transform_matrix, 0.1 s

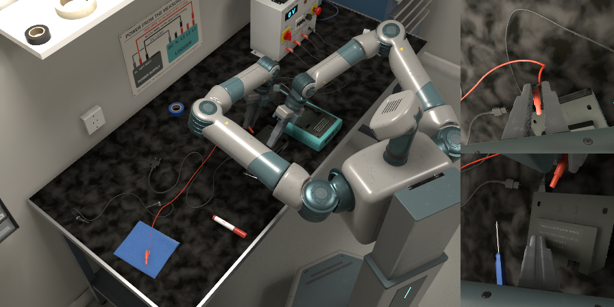R 469 176 61, -7 52 -85, 35 -79 -51, 0. L 594 207 58, -3 29 -96, 8 -95 -29, 15. Base. Camera -600 790 1501, 59 -25 -77, -42 -91 -3
right matrix: 0.934 0.351 -0.073 0.469 0.336 -0.787 0.517 0.176 0.124 -0.507 -0.853 0.061; gripper: 0.000
left matrix: 0.996 0.082 -0.029 0.594 0.087 -0.952 0.292 0.207 -0.003 -0.294 -0.956 0.058; gripper: 0.015
base: 0.000 0.000 0.000

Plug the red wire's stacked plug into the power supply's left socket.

right matrix: 0.933 0.352 -0.069 0.470 0.337 -0.792 0.510 0.177 0.125 -0.499 -0.858 0.050
left matrix: 0.995 0.100 -0.030 0.592 0.104 -0.953 0.285 0.216 0.000 -0.286 -0.958 0.030; gripper: 0.000
